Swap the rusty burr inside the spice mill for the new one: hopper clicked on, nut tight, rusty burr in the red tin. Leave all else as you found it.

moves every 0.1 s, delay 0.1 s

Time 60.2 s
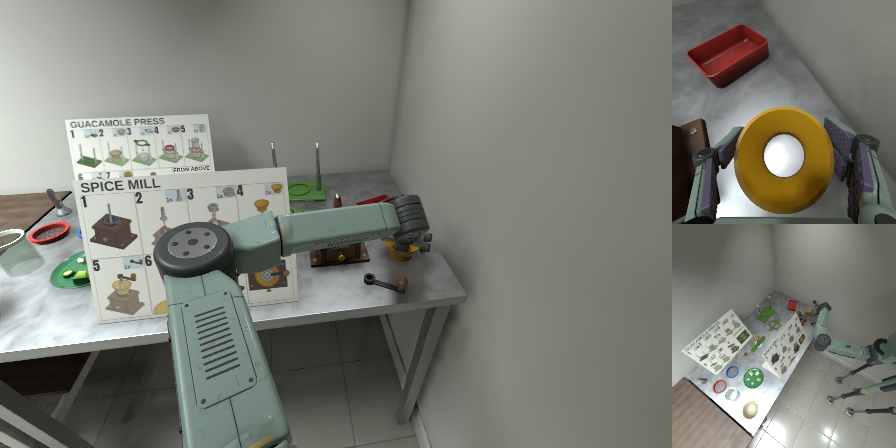C537 R546625400519575563595501469094e452571323 E493537

hold
hold
hold
hold
hold
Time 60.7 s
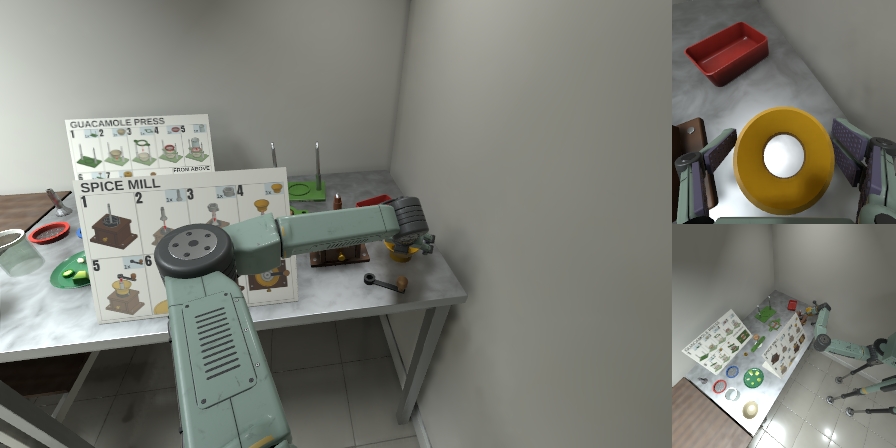C537 R546625400520575563595501469113e452571323 E493537

hold
hold
R499491496
R498481493
R496472490499499500500
R495471490498498499500
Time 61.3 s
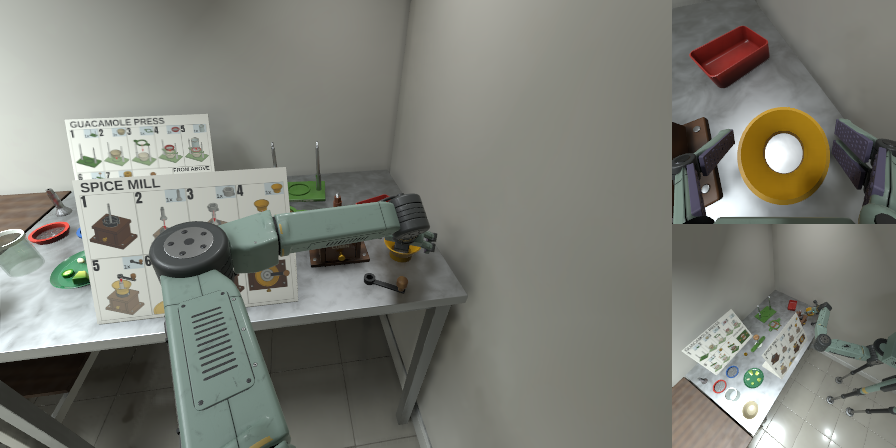C537 R545622399520575563595501469114e451569322 E493537

R491473493496494498500
R486477496493489497460
R482479499490484496460
R479479499488480496460
R478480500488477496460
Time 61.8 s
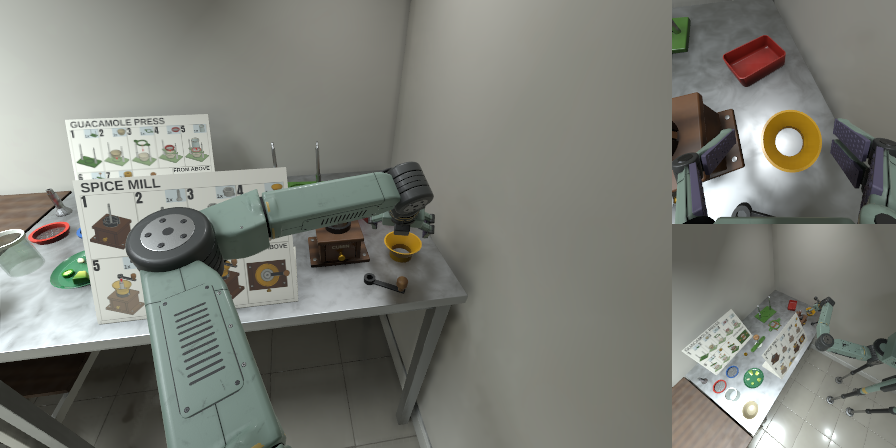C537 R540608395514580558599494484109e450562320 E493537

R478481500489475497460
R478483500489474497460
R479484500490474498465
R479484500491474499500
R479483500492474500500
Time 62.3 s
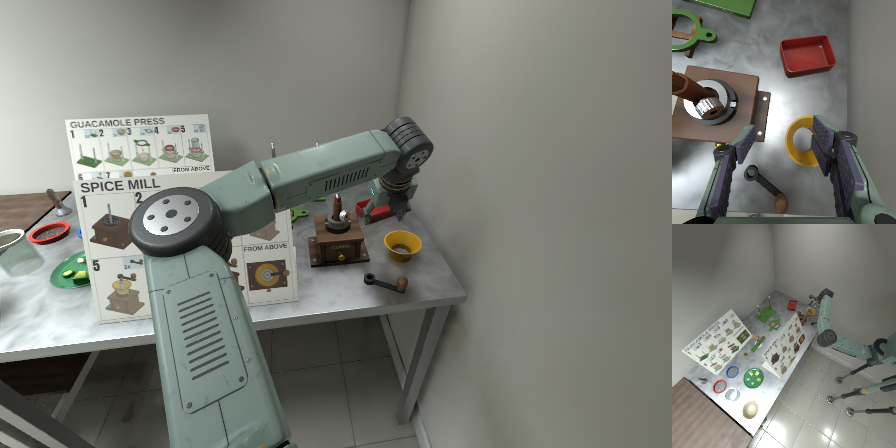C537 R528599395497590543595489529065e454555320 E493537

R478484500493474501500
R476483501494473502500
R475483501496475503500
R474483501497477503500
R478488501498483503500
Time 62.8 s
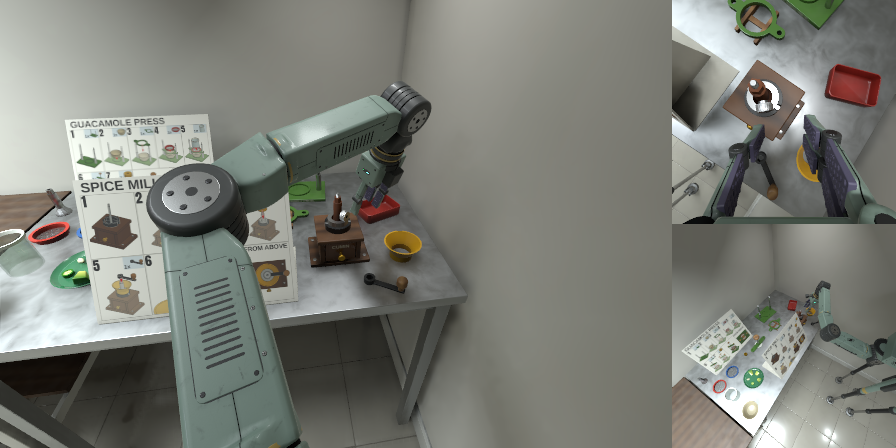C537 R516590396479594527572496570049e461548321 E493537

R483493502498488502500
R491497501
R497499500500498501500
hold
hold
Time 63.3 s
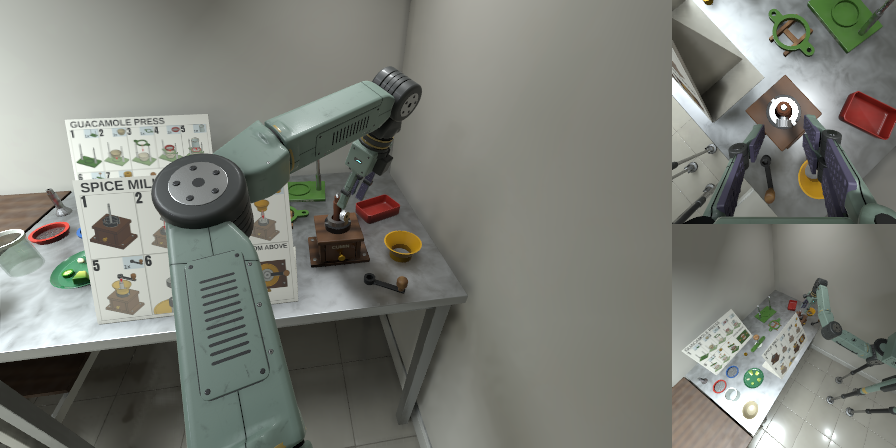C537 R509586396472594520557500582049e463545321 E493537

R499509502
R497519503
R496525503
R496524502
R497520502500501500500
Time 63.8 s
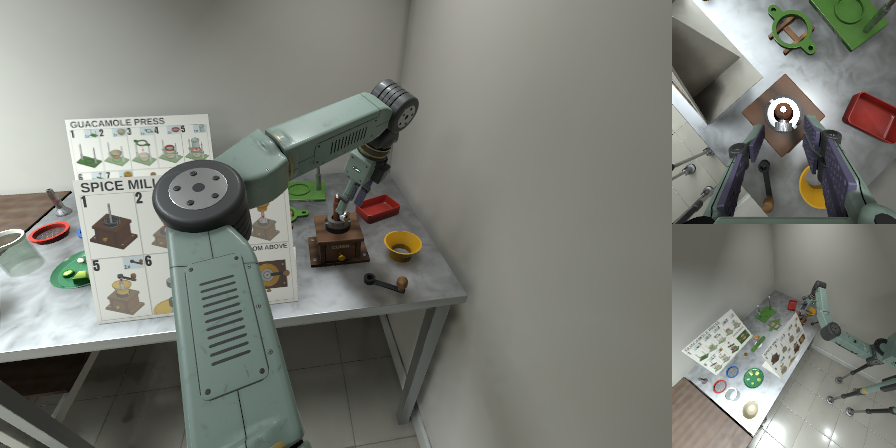C537 R508593397472594520557500582049e462548322 E493537

R498513501
R499507501
hold
R500500500
R500500500500500500463
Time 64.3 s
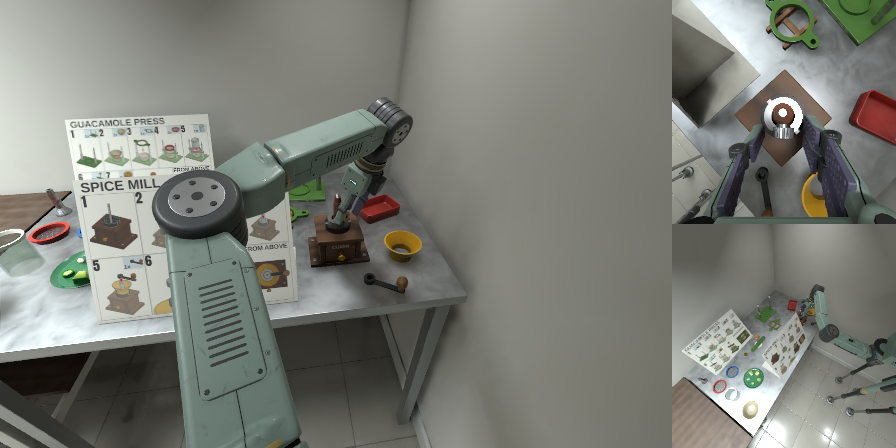C537 R507599398472594520558500582049e460551322 E493537

hold
R500500500
hold
hold
hold
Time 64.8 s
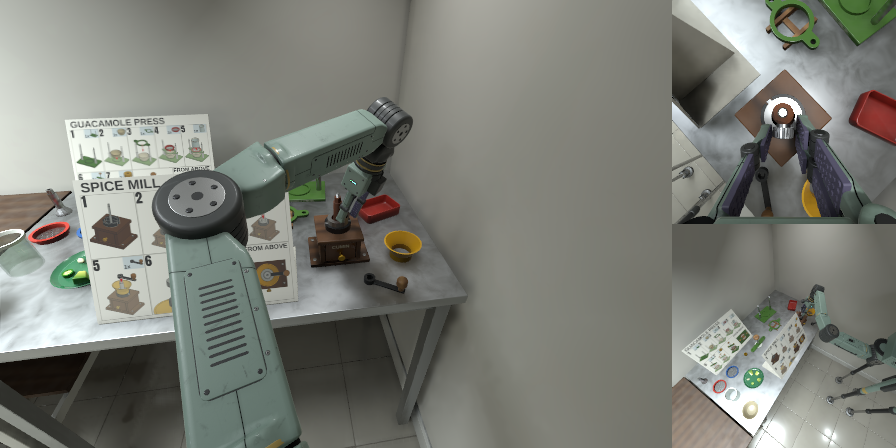C537 R507599398472594520558500582026e460551322 E493537

hold
hold
hold
hold
R500491500
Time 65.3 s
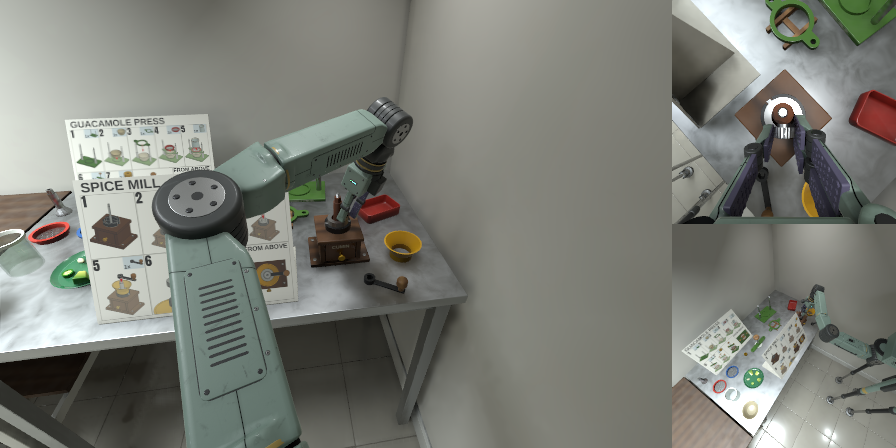C537 R507599398472594520558500582024e460551322 E493537

R500482500
R502479499
R503483498499500499500
R509491496498500498500
R516498493497500496500
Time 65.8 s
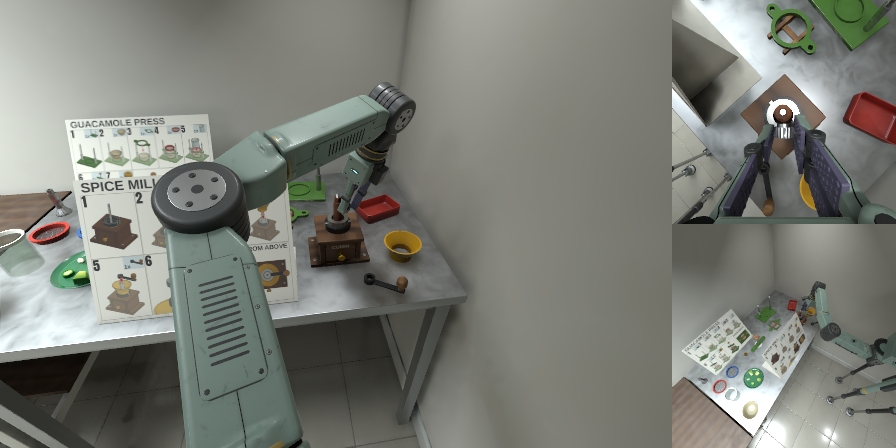C537 R508592397473594520558500582024e462548322 E493537

R527507488495500493500
R534512484493500489500
R540517481490500486500
R543520479488500483500
R546523479486500480500
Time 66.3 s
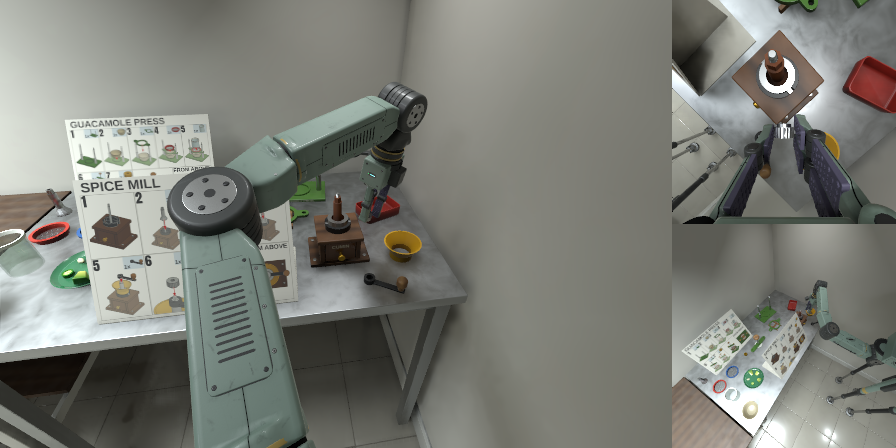C537 R522595390487599509558500582024e465552324 E493537

R545524479486500479500
R543524479486500480500
R543525479487500481500
R539524482489499484500
R535525483491500487500
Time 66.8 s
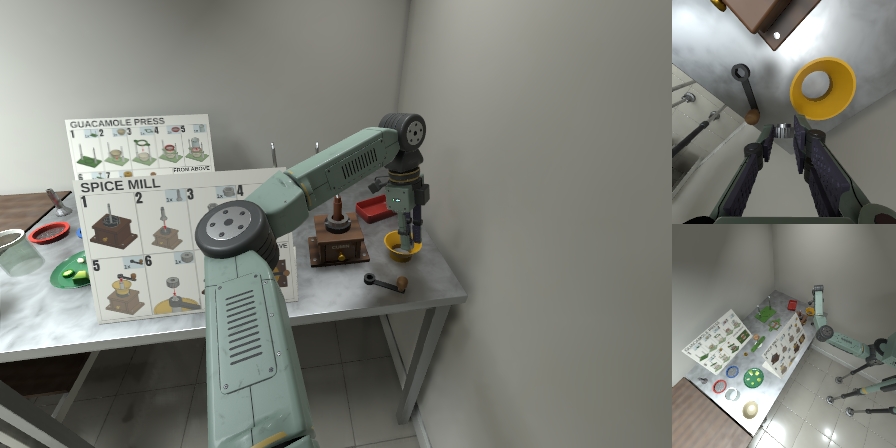C537 R545607379521597485558500582024e467567329 E493537

R524520489494500491500
R515516493496500494500e501521501
R506508497
hold
hold
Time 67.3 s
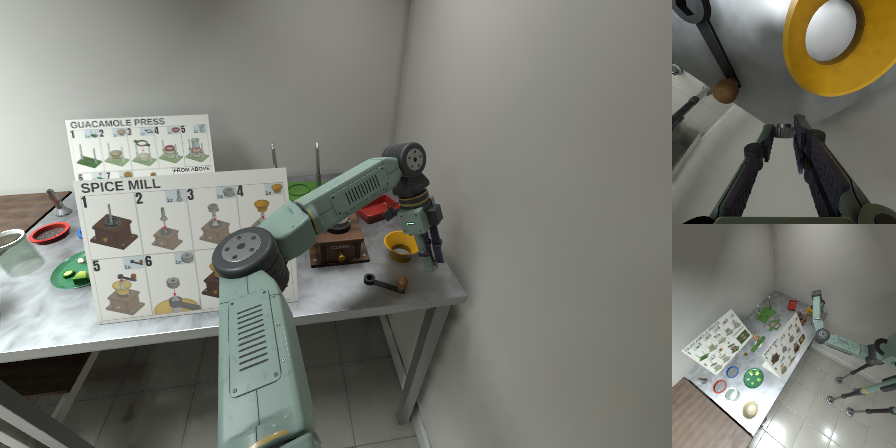C537 R556617374535591475558500582024e468579330 E493537

hold
R499508500
R500516500
R500521500
R500520500
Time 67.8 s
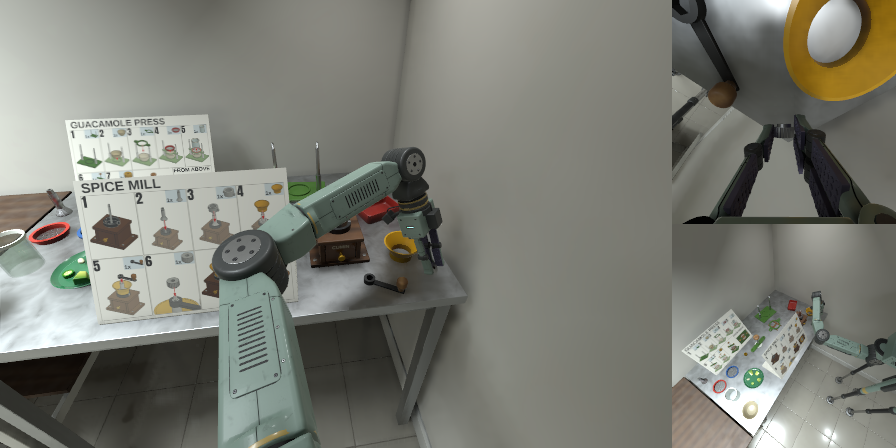C537 R556620374534591476558500582024e468580330 E493537

R499516500
R500510501
hold
R500501500500500500524
hold
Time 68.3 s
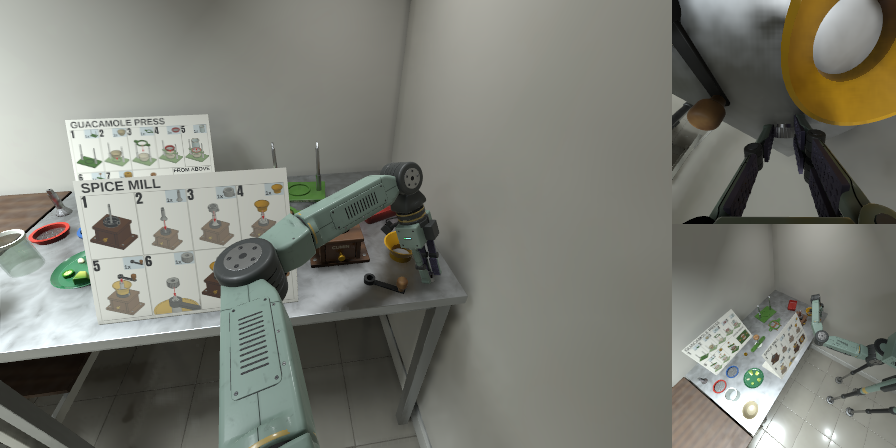C537 R556627374534591476558500582024e467584330 E493537

hold
hold
hold
hold
hold
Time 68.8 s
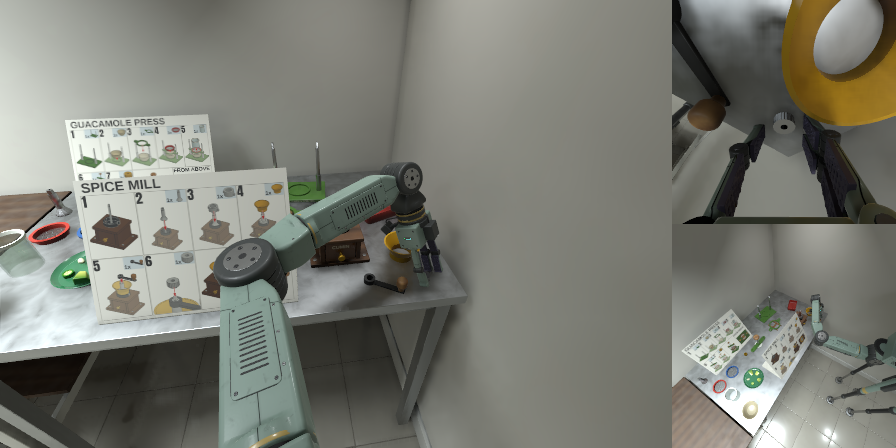C537 R556627374534591476558500582048e467584330 E493537

hold
R499491501
R496480503501501500500
R491466505505504501500
R486459507509507502523
R481458509512510503500
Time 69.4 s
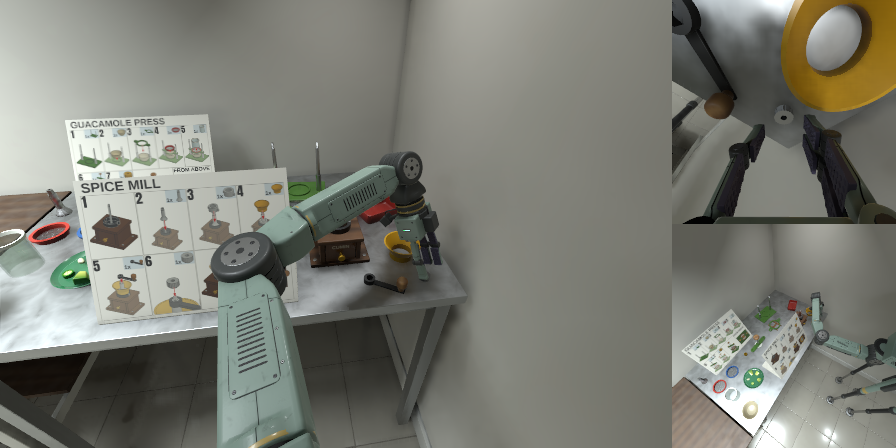C537 R554620375534591477559498580048e467579330 E493537

R478463510513512504500
R475469511514512505500
R474473511514512505500
R473477510513513506500
R474480510513513506500
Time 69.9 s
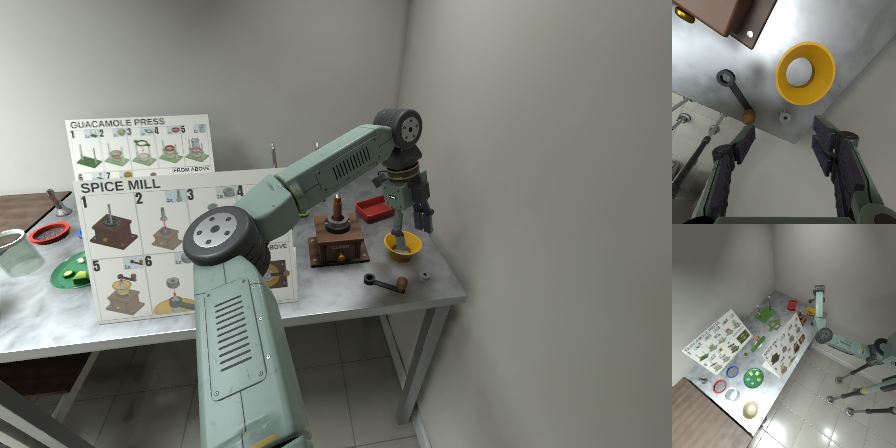C537 R543601380524597494575485565071e462566327 E493537

R473482511513513506500
R472484511512512507500e487491491
R471486511511512508500
R470488512512513509500
R468490512512513509500
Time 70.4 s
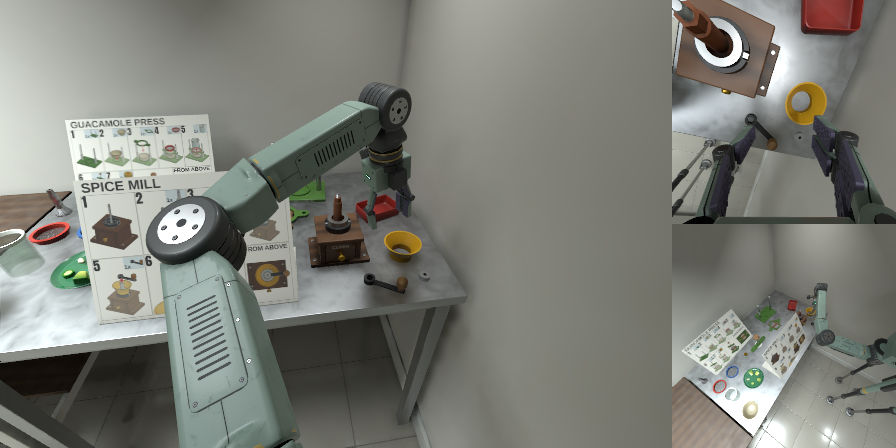C537 R528592386513598512589483542071e455560322 E493537

R466492513511513509500
R464496515510512509500
R464500516510511509500
R467506515509510509500
R472512513507508507500
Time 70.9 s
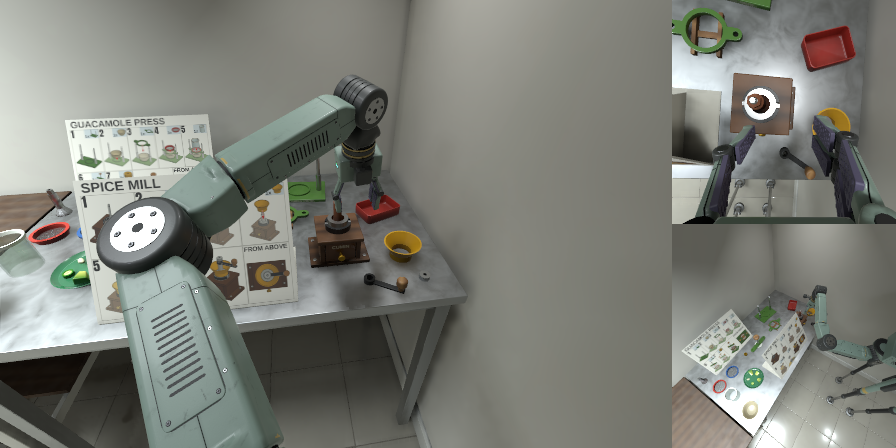C537 R511589393502596529598492518071e446557316 E493537

R482517510505506506500
R490518507504504504500
R497512504
hold
hold
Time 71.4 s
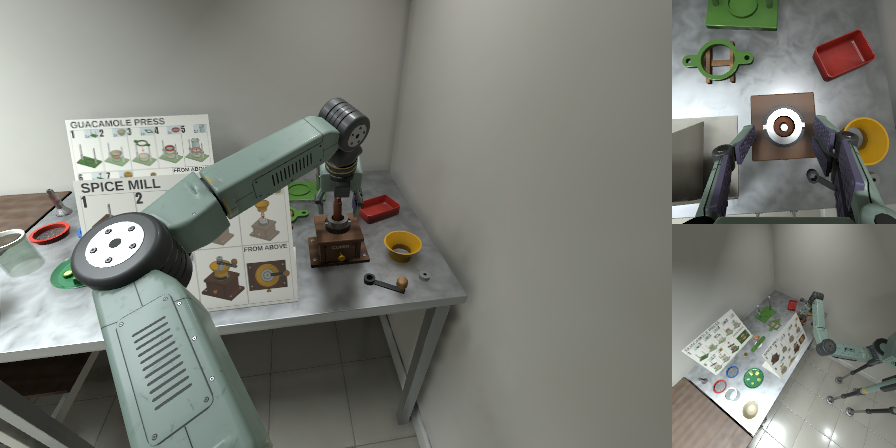C537 R502596398497593537600500508071e441560313 E493537

hold
R500507501
R500515503
R500517503
R500513502
R500506501500501500500
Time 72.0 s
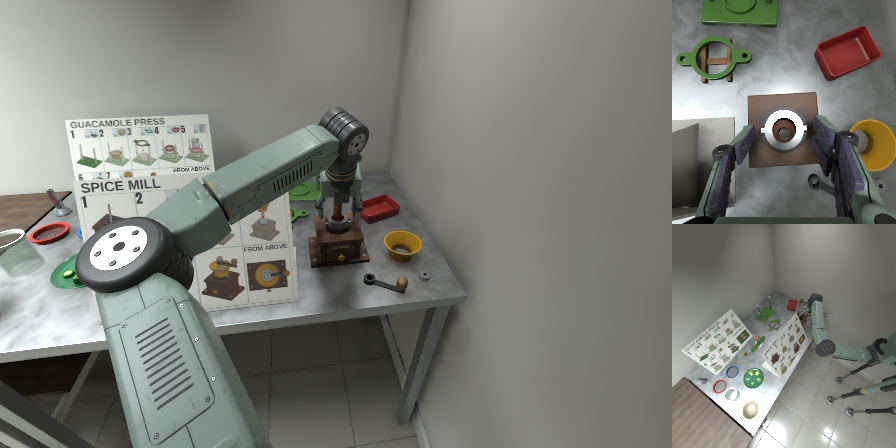C537 R502601399497593538600500508071e441562313 E493537

hold
hold
R500500500500500500466
hold
hold
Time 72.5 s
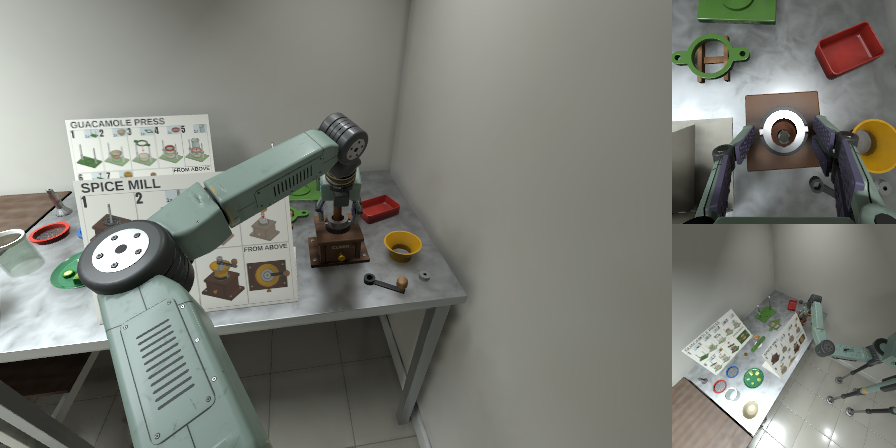C537 R502602399498593537600500507070e441563313 E493537

hold
hold
hold
hold
hold
